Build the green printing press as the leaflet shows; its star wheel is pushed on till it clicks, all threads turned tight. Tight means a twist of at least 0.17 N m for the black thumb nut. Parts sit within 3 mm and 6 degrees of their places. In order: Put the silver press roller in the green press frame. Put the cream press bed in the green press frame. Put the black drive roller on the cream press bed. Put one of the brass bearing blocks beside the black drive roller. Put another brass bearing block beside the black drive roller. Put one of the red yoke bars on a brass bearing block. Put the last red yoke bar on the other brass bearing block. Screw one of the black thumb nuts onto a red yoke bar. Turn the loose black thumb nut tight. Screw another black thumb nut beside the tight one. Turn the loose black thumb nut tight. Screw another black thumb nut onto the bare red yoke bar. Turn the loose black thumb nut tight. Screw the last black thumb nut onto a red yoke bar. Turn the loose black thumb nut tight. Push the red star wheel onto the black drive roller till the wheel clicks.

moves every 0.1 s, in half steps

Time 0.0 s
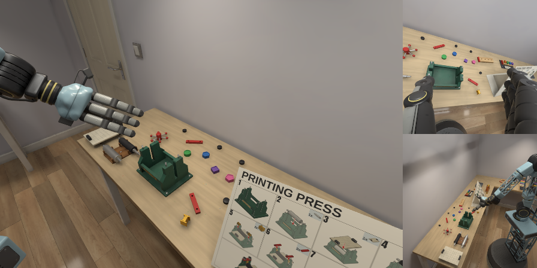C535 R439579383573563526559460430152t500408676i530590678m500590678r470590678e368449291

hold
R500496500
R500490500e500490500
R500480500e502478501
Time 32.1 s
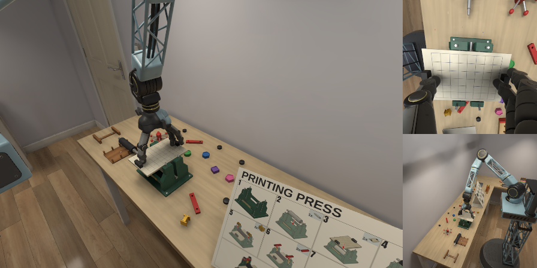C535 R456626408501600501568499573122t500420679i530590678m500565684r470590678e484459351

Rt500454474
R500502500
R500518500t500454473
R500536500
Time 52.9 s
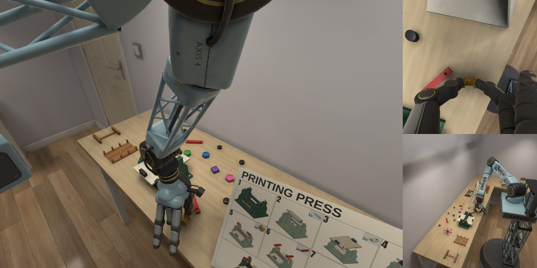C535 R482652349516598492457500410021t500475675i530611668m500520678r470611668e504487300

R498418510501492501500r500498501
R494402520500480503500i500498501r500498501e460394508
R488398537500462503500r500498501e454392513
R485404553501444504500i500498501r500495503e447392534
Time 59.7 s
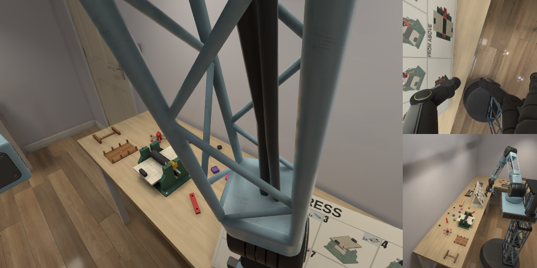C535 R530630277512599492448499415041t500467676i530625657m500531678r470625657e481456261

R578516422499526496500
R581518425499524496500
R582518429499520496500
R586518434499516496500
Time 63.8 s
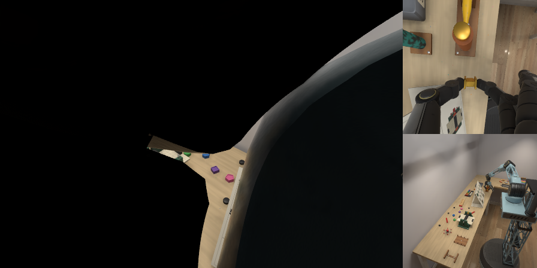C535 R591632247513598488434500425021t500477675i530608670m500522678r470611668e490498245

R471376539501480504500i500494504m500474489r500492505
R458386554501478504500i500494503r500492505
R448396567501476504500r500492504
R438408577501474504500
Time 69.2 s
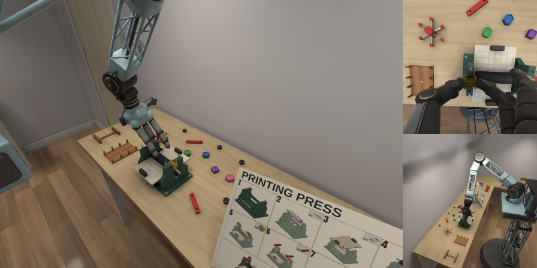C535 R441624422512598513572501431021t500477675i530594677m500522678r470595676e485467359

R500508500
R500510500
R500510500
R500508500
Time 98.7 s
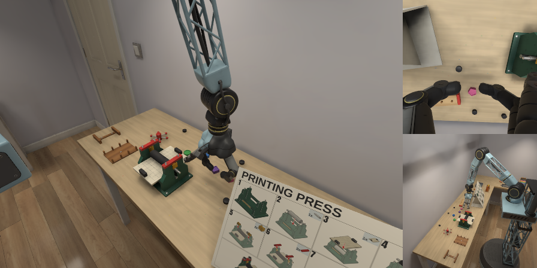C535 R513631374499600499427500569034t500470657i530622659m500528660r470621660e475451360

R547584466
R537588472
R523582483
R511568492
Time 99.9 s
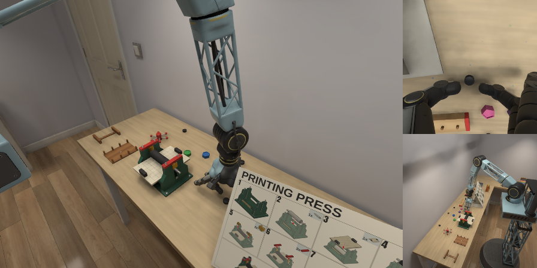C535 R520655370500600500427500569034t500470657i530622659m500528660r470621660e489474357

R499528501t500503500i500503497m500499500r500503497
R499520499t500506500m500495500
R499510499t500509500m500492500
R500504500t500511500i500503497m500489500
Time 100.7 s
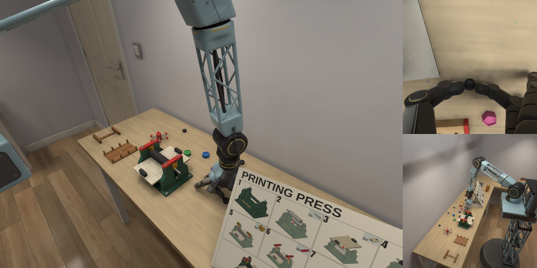C535 R520659370500600500427500569018t500477657i530622659m500518659r470622659e491478357

Rt500500501i500503497m500500502r500503497
Rt500504501i500502498m500499502
Rt500502500i500501500m500499500r500501499
Rt500505498i500494505m500493497r500494505
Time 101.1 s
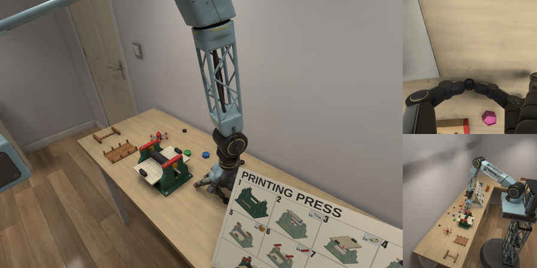C535 R520659370500600500427500569016t500478658i530625657m500517660r470624657e491478357

R500494500500498500500t500506497i500493506m500490495r500493506
R497468500500492500500i500490508r500492506
R494438503500482500500i500493505r500492506e477444497
R487410510500466500500t500507497i500496503r500492506e465420495
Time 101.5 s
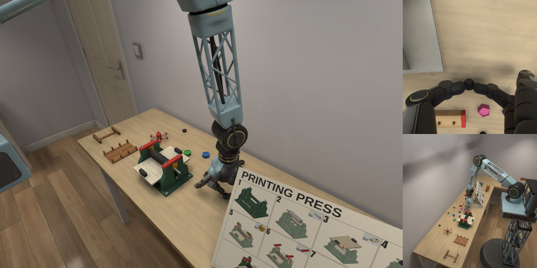C535 R519652370500600500423500564015t500478658i530610669m500517660r470615664e488472357

R477398519500454500500i500498501r500492505e456410492
R463400530500446500500r500492505
R448408539500440500500r500492505
R437420550499436501500i500503498r500492505
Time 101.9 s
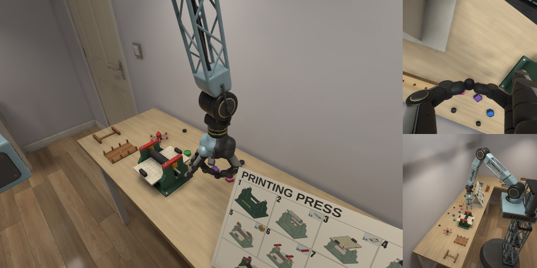C535 R511631376501600501404500530015t500478658i530604673m500517660r470606671e478453355

R430430557499436501500r500492505
R424440559499434501500
R421448562499432501500
R417458564500432503500
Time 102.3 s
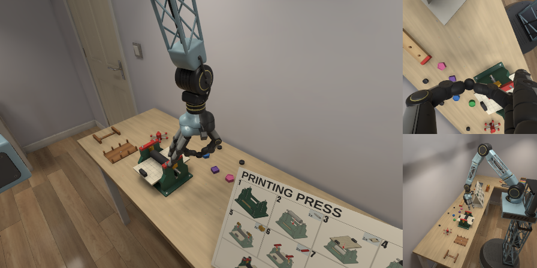C535 R493616390501600500403500474015t500478658i530605672m500517660r470598675e466441358

R415466568501432501500e453470523
R414472569501432501500
R410478570500432500500e464484523
R411484569500434500500e476492518
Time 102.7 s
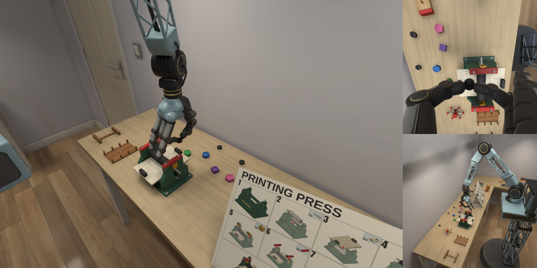C535 R474611405501600500429501430015t500479658i530605672m500517660r470598675e457435364

R411490569499436501500e487500515
R411496569500438503500e490506524
R410502570501440501500e492514530
R411514569501442501500e496526537
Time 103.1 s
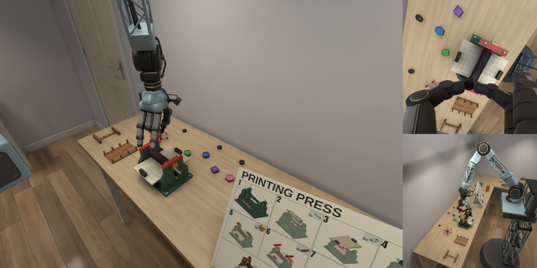C535 R455611420500600500467500405015t500479658i530605672m500517660r470598675e453436369

R418528562501448501500e492534549
R444548543501462501500e495542555
R471556525501474501500e506548547
R490540507500488500500e511534526
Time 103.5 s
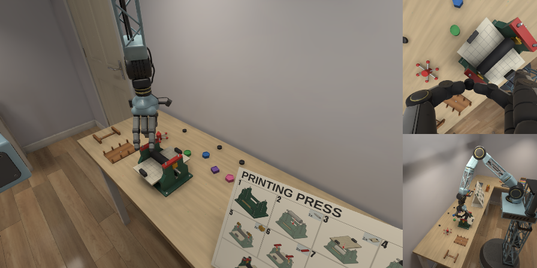C535 R445620428500600499493499400015t500479658i530605672m500517660r470598675e453445380

hold
hold
hold
hold
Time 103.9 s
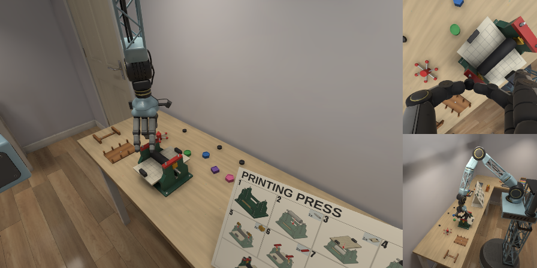C535 R445621428500600500493500400015t500479658i530605672m500517660r470598675e453446381

R503504500
R504508499
R506510497
R507510496503500500500
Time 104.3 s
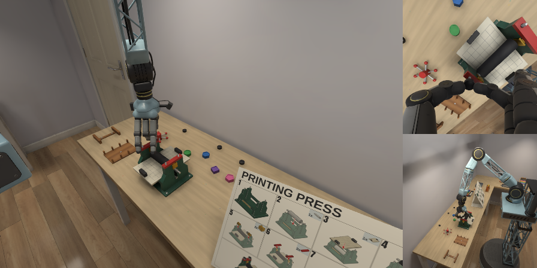C535 R446623427500600500493500400015t500479658i530605672m500517660r470598675e454447381

R506508497
R501510499500500500500t500507496i500503498m500491497
R499510501
R500510500
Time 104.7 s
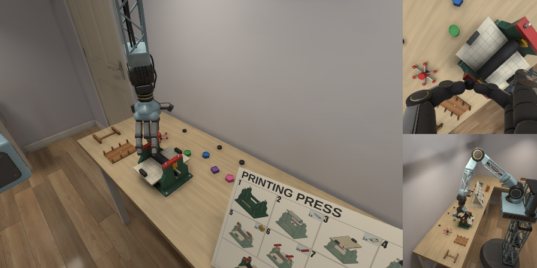C535 R446625427500600501493501400015t500479658i530605672m500517661r470598675e454449382

R500508500
hold
R500500500
hold
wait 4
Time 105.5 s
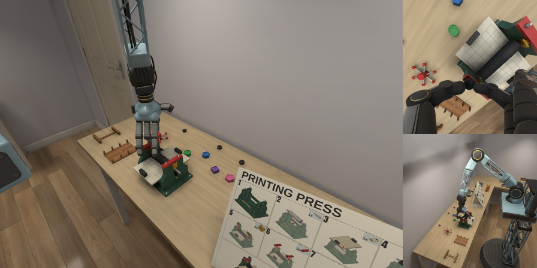C535 R446625427500600500493500400015t500479658i530605672m500517661r470598675e454449383

R497500500500546500500
R497502500500592500500
R497502500500614500500
R497502500500618500500
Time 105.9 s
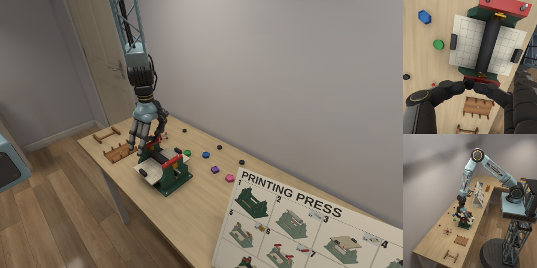C535 R446625427500600501443500418015t500479658i530605672m500517661r470598675e448447387

R499502501500620500500
R499502501499618499500
R499502501499618499500
R500502500500618500500e454498527
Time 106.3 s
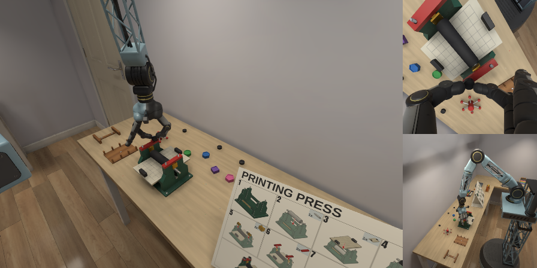C535 R446625427500600500400500503015t500478658i530605672m500517661r470598675e438446393

R500502500500620500500
R500502500500620500500
R500502500500618500500
R500502500500618500500
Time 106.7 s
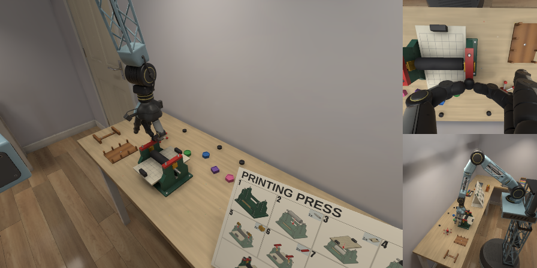C535 R446626428500600501439500579015t500479658i530605672m500517661r470598675e430446397

R500502500499618501500
R500502500499618501500
R500502500500618500500
R499502499500618500500e453506523
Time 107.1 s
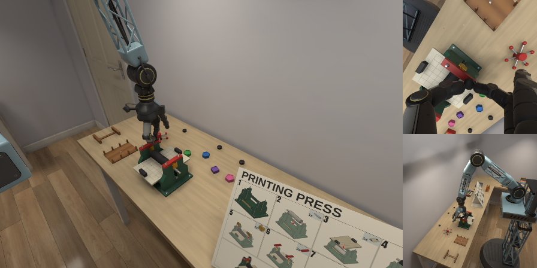C535 R446626428500600500522500597015t500479658i530605672m500517661r470598675e423446401

R499502499500618500500
R499502499500618500500
R499502499500618500500
R499502499500616500500
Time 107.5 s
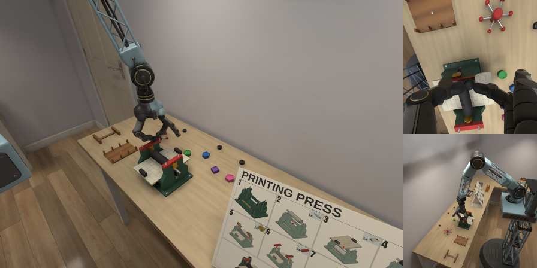C535 R447626427500600501590500545015t500479658i530605672m500517661r470598675e413448405

R499502499500614500500
R499500499499610501500
R497500500499604501500
R497502500500600500500e440522524
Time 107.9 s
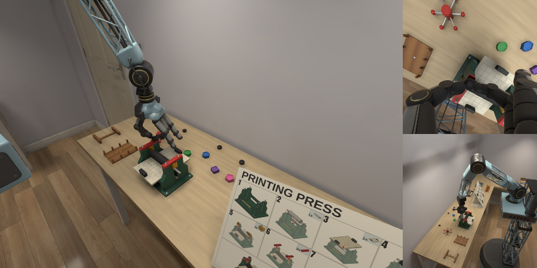C535 R446626427499600501594501466015t500479658i530605672m500517661r470598675e402451410

R497502500500596500500
R499500501500594500500
R499500501500592500500
R499500501500588500500
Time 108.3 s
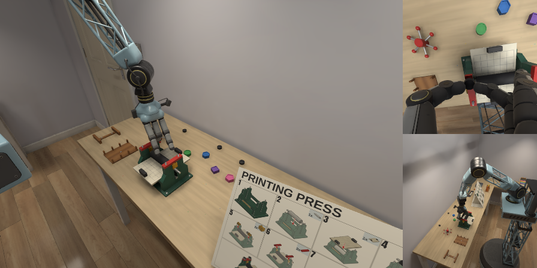C535 R446626427500600501550501413015t500479659i530605672m500517661r470598675e391456414

R499500501500586500500e457522516
R499500501500586500500
R499500501500586500500
R499500501500584500500e470520509
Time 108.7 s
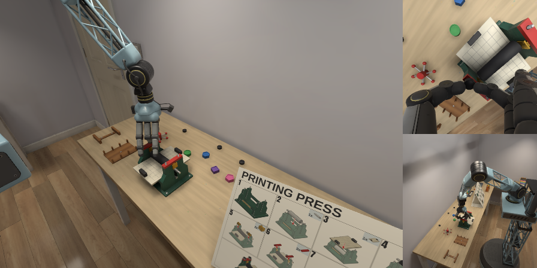C535 R446626427500600501488501401015t500479659i530605672m500517661r470598675e384460417

R499500501500584500500
R499500501500584500500e474520508
R499500501500584500500
R499500501500584500500e474518508
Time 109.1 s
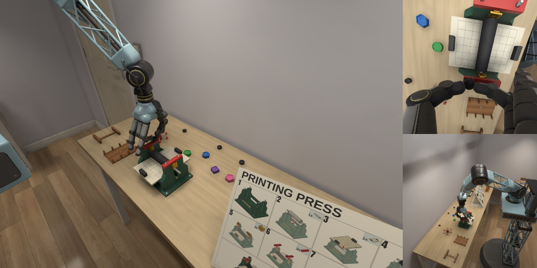C535 R446626427500600500432500427015t500479659i530605672m500517661r470598675e378464419

R499502501500584500500e450540515
R499502501500584500500e413574522
R499500501500566500500t500503498i500501499m500496498e419572520
R499500501500536500500t500499500i500501500m500499500
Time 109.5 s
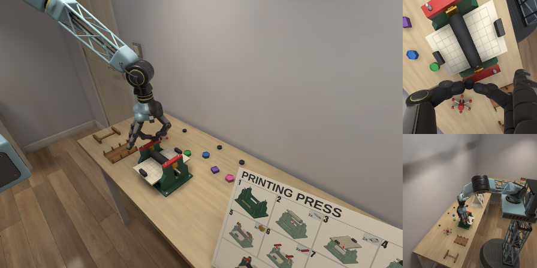C535 R446626427500600500404500472015t500478659i530604673m500517661r470598675e364475422

R501500501500514500500i500501500m500501500
Rt500499500m500502500
R500500500m500502500
Rt500498500i500502499m500503500r500503498
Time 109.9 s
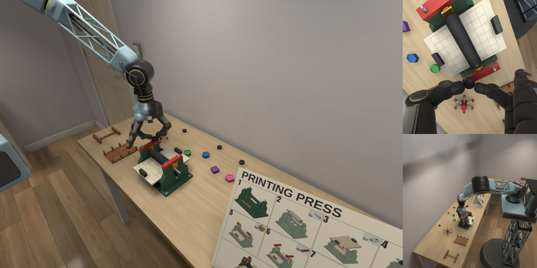C535 R446626428500600500403500475018t500478658i530604673m500519661r470598675e363476423

Rt500496500i500508494m500505500r500515491
Rt500497499i500515489m500504499r500516490
Ri500511492m500502499r500516489
R501500499i500511491r500514490
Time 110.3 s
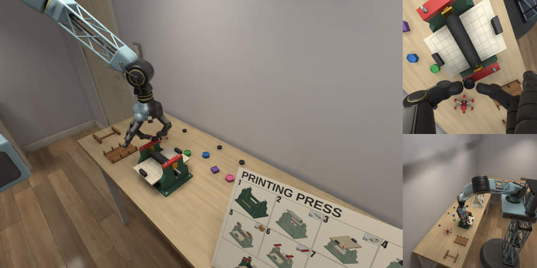C535 R446626427500600500403500475024t500475658i530617664m500523660r470615665e363476423

Ri500508493r500511492
Rr500507494
Rt500500501
Rr500502498
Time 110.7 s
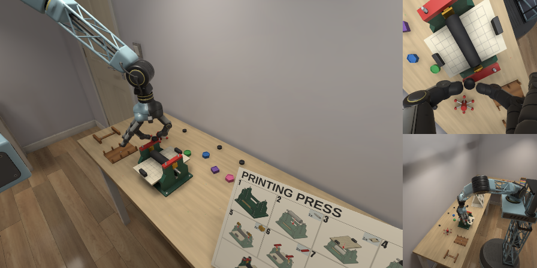C535 R446626427500600500403500475025t500475658i530624658m500523660r470621660e363476423

R500500497500494500500i500501499r500503497
R500500497500464500500r500503497e500500500
R500500500500434500500r500505496
R500500500500420500500r500503497e507494499
